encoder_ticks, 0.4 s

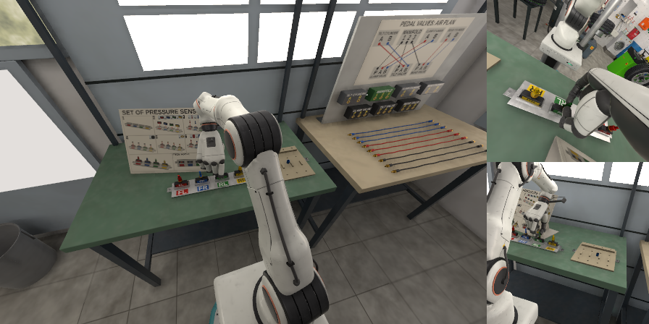R joints -7 34 76 -40 133 148, 551 74 915, 0 -2 -100, -98 17 0, 0, tips 25 51 154, 27 81 156, 9 64 89, -14 61 79, -31 59 72. Torso joints 422. Base. Camera 20 132 1492, 68 -21 -70, -30 -95 0
1969,2438,2913,1597,3564,3729,0,25,51,154,27,81,156,9,64,89,-14,61,79,-31,59,72,422,0,0,2048

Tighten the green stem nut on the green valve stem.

1984,2430,2923,1647,3540,3773,3,25,49,154,27,82,156,9,64,89,-15,61,79,-30,59,73,422,0,0,2048
